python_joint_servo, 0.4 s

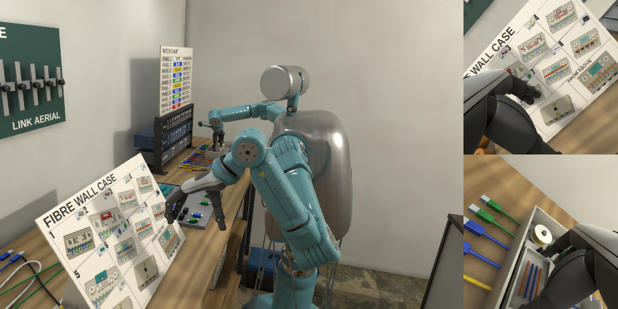R joints 111 66 -113 79 62 -90 116, 511 -585 36, 1 0 -100, -17 -98 0, 63, tips 15 -7 124, 15 99 126, 6 44 63. L joints -25 55 92 120 89 -107 -5, 271 541 199, 0 0 -100, -100 0 0, 96, tips 15 12 123, 21 -106 124, 4 -106 125. Torso joints 212. Base. Camera 78 1179 574, 18 -94 -30, -97 -22 8
right.servo_j([1.930, 1.152, -1.979, 1.381, 1.085, -1.578, 2.029])
right.gripper.move(0.063)
right.move_thumb(0.015, -0.007, 0.124)
right.move_index(0.015, 0.099, 0.126)
right.move_middle(0.006, 0.044, 0.063)
left.servo_j([-0.438, 0.963, 1.600, 2.095, 1.562, -1.866, -0.087])
left.gripper.move(0.096)
left.move_thumb(0.015, 0.012, 0.123)
left.move_index(0.021, -0.106, 0.124)
left.move_middle(0.004, -0.106, 0.125)
torso.move(0.212)
base.move(0.000, 0.000, 0.000)

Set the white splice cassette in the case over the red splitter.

right.servo_j([1.983, 1.167, -1.948, 1.399, 1.084, -1.646, 1.987])
right.gripper.move(0.072)
right.move_thumb(0.015, -0.012, 0.123)
right.move_index(0.015, 0.105, 0.124)
right.move_middle(0.006, 0.044, 0.070)
